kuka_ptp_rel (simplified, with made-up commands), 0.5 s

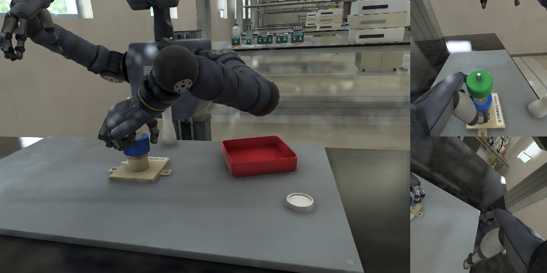R joints 126 27 -83 92 -91 97 -115, 519 -71 261, 0 0 -100, 100 0 0, 96, tips 15 -12 123, 21 106 124, 4 106 125, -13 107 122, -28 104 102. L joints 81 38 -54 62 116 -99 -22, 563 203 78, -48 -23 -85, -44 90 0, 62, tips 15 -9 124, 24 -85 125, 7 -85 125, -10 -40 66, -21 -39 60. Torso joints 662. Camera 1058 588 301, -86 -38 -35, -39 92 -6

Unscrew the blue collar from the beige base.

R: PTP_REL {A1 -0.05, A2 -0.04, A3 -0.03, A4 -0.11, A5 -0.03, A6 -0.04, A7 -0.07}
L: PTP_REL {A1 3.85, A2 -8.50, A3 -1.52, A4 -13.81, A5 -1.05, A6 -12.11, A7 -14.64}
L: GRIP(51.8)
L: SET_thumb({thumb_x 0.5, thumb_y -1.6, thumb_z 0.1})
L: SET_index({index_x -0.5, index_y 7.3, index_z 0.0})
L: SET_middle({middle_x 0.0, middle_y 7.2, middle_z 0.0})
